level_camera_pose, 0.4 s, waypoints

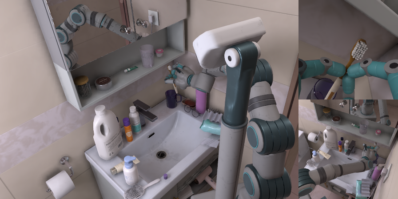R 47 774 1272, -51 26 82, 84 -6 54, 4, tips 0 -16 160, 8 5 160, -9 6 160. Camera 1025, -6 59 80, 99 10 0
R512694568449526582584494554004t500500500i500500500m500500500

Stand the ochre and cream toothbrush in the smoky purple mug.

R507695582453521585587500549000t500502499i497499498m503498498
